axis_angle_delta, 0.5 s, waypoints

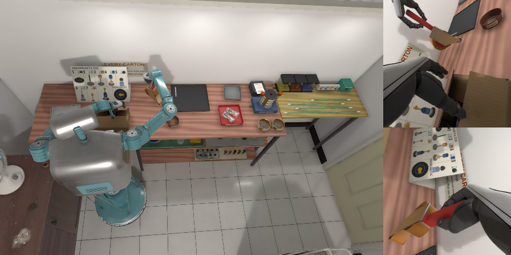R 595 -391 274, 13 -24 -96, 75 66 -6, 17, tips 16 30 124, 22 60 125, 4 63 124. L 430 -134 185, 8 7 -99, -69 72 0, 91, tips 15 6 125, 21 -100 126, 4 -100 125. Base. Camera -605 -333 1734, 46 -17 -87, -19 -98 10

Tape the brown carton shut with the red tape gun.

right position: -0.1 0.0 0.2; rotation: -0.17 -0.98 0.06 0.1; gripper: 0.2; thumb: 0.0 2.5 -0.9; index: -0.2 -1.4 -0.5; middle: 0.0 -1.0 -0.5
left position: -0.3 0.2 -3.6; rotation: -0.70 -0.59 -0.40 0.2; gripper: 9.1; thumb: 0.0 0.0 0.0; index: 0.0 0.0 0.0; middle: 0.0 0.0 0.0
